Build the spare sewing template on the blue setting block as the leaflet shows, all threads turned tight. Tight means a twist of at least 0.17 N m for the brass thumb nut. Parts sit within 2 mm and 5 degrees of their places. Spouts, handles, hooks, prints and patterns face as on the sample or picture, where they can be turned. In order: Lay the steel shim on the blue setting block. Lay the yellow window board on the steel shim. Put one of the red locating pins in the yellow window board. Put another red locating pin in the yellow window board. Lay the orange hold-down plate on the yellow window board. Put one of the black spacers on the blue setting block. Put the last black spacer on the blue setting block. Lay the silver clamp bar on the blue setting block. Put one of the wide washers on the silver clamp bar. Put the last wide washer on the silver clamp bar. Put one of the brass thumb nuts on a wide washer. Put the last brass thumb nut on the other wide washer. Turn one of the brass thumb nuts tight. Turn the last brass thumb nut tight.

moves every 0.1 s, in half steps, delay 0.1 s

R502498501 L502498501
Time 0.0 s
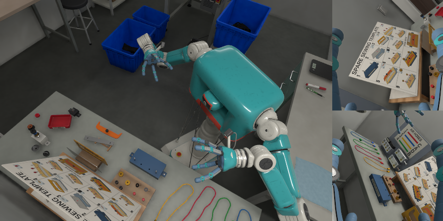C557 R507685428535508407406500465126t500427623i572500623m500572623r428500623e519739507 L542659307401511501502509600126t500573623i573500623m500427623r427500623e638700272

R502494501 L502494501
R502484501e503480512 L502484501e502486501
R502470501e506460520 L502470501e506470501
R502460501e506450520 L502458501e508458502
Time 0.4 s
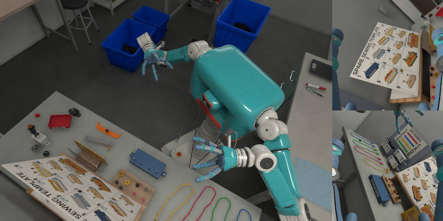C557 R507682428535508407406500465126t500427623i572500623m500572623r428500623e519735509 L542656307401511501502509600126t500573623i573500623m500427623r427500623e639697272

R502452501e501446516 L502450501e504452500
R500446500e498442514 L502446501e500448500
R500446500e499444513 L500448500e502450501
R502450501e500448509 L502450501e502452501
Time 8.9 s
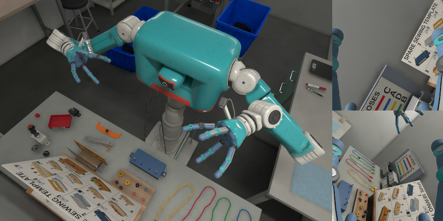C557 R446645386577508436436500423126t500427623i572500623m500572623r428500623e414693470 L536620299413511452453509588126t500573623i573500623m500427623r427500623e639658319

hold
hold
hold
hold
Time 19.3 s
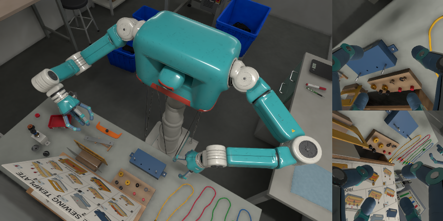C557 R434688349557571458562430465050t500468623i532500623m500532623r468500623e409686435 L539712317462591514586541469079t500546624i546500623m500454623r454500623e632655314

R493528473490474527500
R494528475490474527500
R494526475490474524500
R494526475492472523500
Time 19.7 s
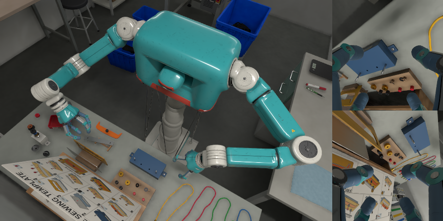C557 R432695343550578463579441484050t500468623i532500623m500532623r468500623e409683429 L539712317462591514586541469079t500546624i546500623m500454623r454500623e632655314

R492528476493472525500
R492530476493472525500
R494530477492470523500
R493532480494470522500
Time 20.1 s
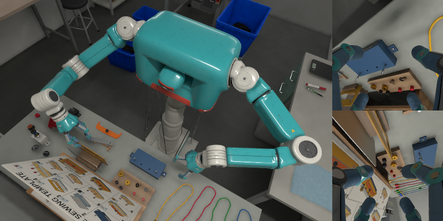C557 R430702338543585470590456505050t500468623i532500623m500532623r468500623e410681423 L539712317462591514586541469079t500546624i546500623m500454623r454500623e632655314

R494532482494470522500
R495532484495470521500
R496526488496476518500
R497518492498482511500
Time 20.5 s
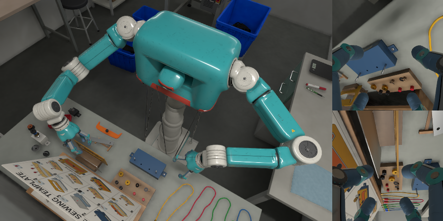C557 R428710335536590475592470526050t500468623i532500623m500532623r468500623e411680418 L539712317462591514586541469079t500546624i546500623m500454623r454500623e632655314

R498508497499490506500
hold
hold
hold
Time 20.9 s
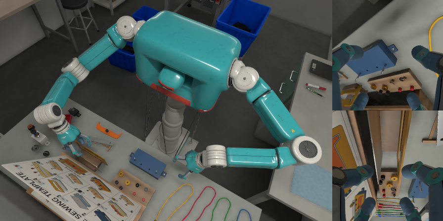C557 R428711334535591477591472530050t500468623i532500623m500532623r468500623e412679417 L539712317462591514586541469079t500546624i546500623m500454623r454500623e632655314

hold
hold
R502494503
hold
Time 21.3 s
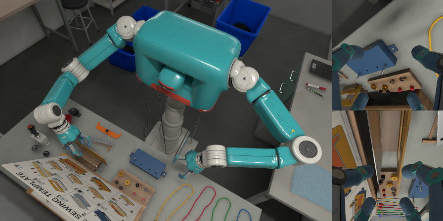C557 R428711334535591477591472530050t500468623i532500623m500532623r468500623e412679417 L539712317462591514586541469079t500546624i546500623m500454623r454500623e632655314

hold
hold
R498508497t500505500i495500500m500495500r505500500
R494522492
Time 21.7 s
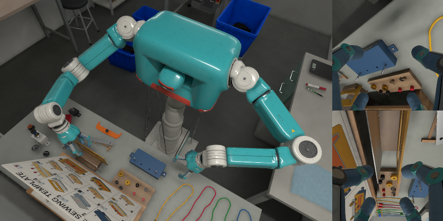C557 R428711334535591477591472530049t500469623i531500623m500531623r469500623e412679417 L539712317462591514586541469079t500546624i546500623m500454623r454500623e632655314

R491538484500502503500i495500500m500495500r505500500
R488548479t500505500i495500500m500495500r505500500
R488544484i495500500m500495500r505500500
R494534492501500502500t500505500i495500500m500495500r505500500
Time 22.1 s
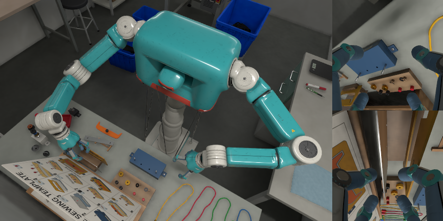C557 R425721330534591476592473529036t500475623i525500623m500525623r475500623e414681414 L539712317462591514586541469079t500546624i546500623m500454623r454500623e632655314

R498528497t500505500i495500500m500495500r505500500
R500522500t500505500i495500500m500495500r505500500
Rt500505500i495500500m500495500r505500500
R501500502t500505500i495500500m500495500r505500500
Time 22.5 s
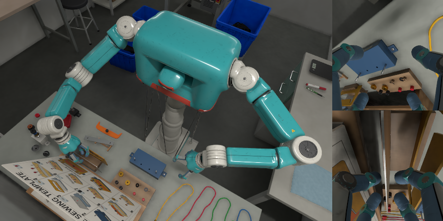C557 R425726330534591477592473529025t500481623i519500623m500519623r481500623e416682414 L539712317462591514586541469079t500546624i546500623m500454623r454500623e632655314

Rt500505500i495500500m500495500r505500500
Rt500505500i495500500m500495500r505500500
Rt500505500i495500500m500495500r505500500
Rt500505500i494500500m500494500r506500500
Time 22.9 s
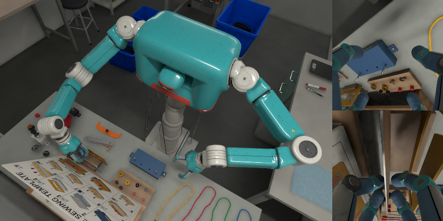C557 R425726330534591477592474529013t500487623i514500623m500514623r486500623e416683414 L539712317462591514586541469079t500546624i546500623m500454623r454500623e632655314

Rt500505500i494500500m500494500r506500500
Rt500505500i494500500m500494500r506500500
Rt500505500i494500499m500494499r506500499
Rt500500499i499500499m500499499r507500499
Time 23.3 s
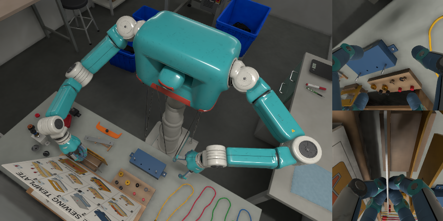C557 R425726330534591477592474529004t500492624i509500624m500509624r491500624e416682414 L539712317462591514586541469079t500546624i546500623m500454623r454500623e632655314

Rt500512492i481500488m500481488r519500488
Rt500524481i466500470m500466470r533500470
Rt500531472i459500455m500459455r540500454
R501484502t500529474i461500457m500461457
R502468503r538500456
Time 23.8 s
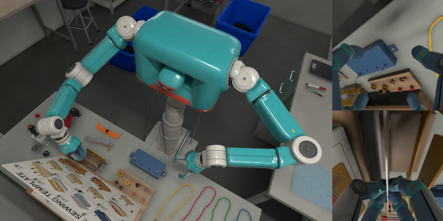C557 R425726330534591477592473529000t500494622i507500623m500507623r494500623e416682414 L539712317462591514586541469079t500546624i546500623m500454623r454500623e632655314

R502442506
R504424509
R505412511
R507408513
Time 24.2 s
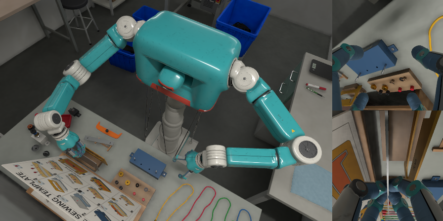C557 R426714331533591477592474529000t500495621i506500622m500507622r494500623e412678414 L539712317462591514586541469079t500546624i546500623m500454623r454500623e632655314

R507408510
R510412510499500498500
R524428512493498500500
R539450516485498503500
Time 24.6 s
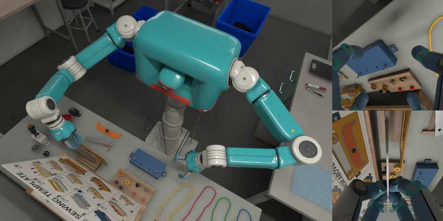C557 R428695333534591476592474529000t500495621i506500622m500507622r494500623e409672414 L539712317462591514586541469079t500546624i546500623m500454623r454500623e632655314

R559484519478498506500
R573508519469496508500
R580522518465496510500
R582526517465496510500
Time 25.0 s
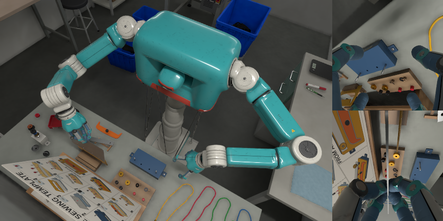C557 R441693336530587460592485535000t500495621i506500622m500507622r494500623e410680422 L539712317462591514586541469079t500546624i546500623m500454623r454500623e632655314

R583526519465496510500e524562537
R584526520465496513500
R583524519465498513500
R583524516466500515500
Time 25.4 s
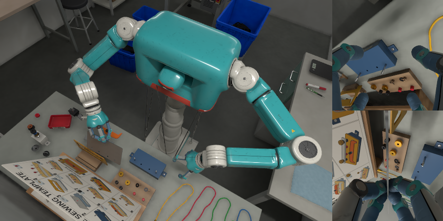C557 R458700339523576439592503540000t500495621i506500622m500507622r494500623e416693429 L539712317462591514586541469079t500546624i546500623m500454623r454500623e632655314

R583526516466500515500
R585526518467500516500t500527476r538500455
R582526517467500516500e565562525
R581526516467502519500
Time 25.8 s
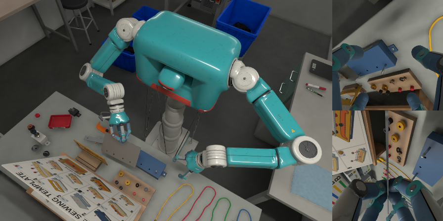C557 R476706342516561423590523537000t500495621i506500622m500507622r494500623e427705434 L539712317462591514586541469079t500546624i546500623m500454623r454500623e632655314

R581526516467504519500
R581526516467504519500
R576528516470504520500
R571530513470506520500
